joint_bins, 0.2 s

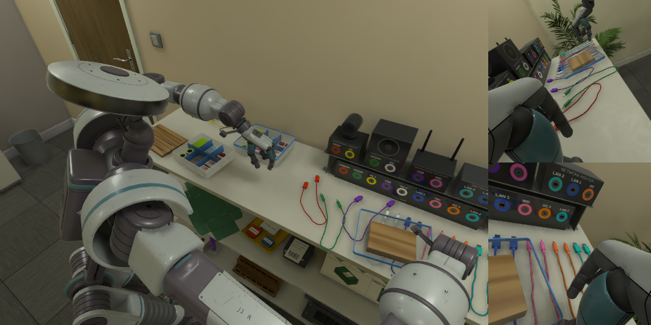R joints 91 66 -67 84 70 -49 28, 835 -506 75, 2 14 -99, 100 -9 1, 19, tips 21 30 153, 23 86 155, 8 54 93. L joints 96 68 -78 132 68 -45 21, 573 125 126, 4 -17 -99, -66 73 -15, 19, tips 22 -30 153, 23 -84 154, 9 -54 92. Torso joints 430. Base. Camera 119 -690 943, 31 69 -65, 89 -44 -5

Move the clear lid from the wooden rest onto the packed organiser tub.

128 128 128 128 128 128 128 41 128 128 128 128 128 128 128 128 128 126 98 132 117 95 105 173 43 128 126 127 128 128 128 128 128 128 128 128 128 128
